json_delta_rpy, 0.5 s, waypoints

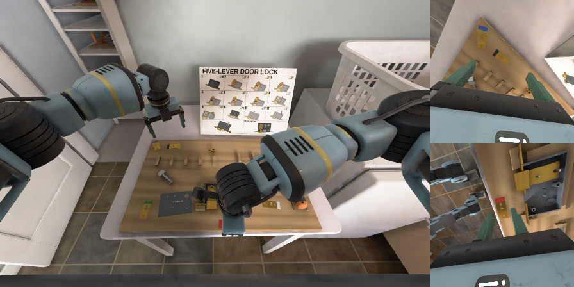R 335 -40 801, 0 1 -100, 100 -2 0, 36. L 654 185 860, 1 0 -100, 49 -87 0, 110. Base. Head 0 48. Camera 204 0 1277, 67 0 -74, 0 -100 0

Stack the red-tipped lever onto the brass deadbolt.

{"right": {"position": {"x": -0.9, "y": -0.6, "z": -32.7}, "rotation": {"roll": -0.1, "pitch": 0.3, "yaw": -0.5}}, "left": {"position": {"x": 0.1, "y": 0.1, "z": -0.2}}, "base": {"forward": -0.1, "left": -0.1, "turn_left": 0.0}, "head": {"pan": 0.1, "tilt": 0.0}}
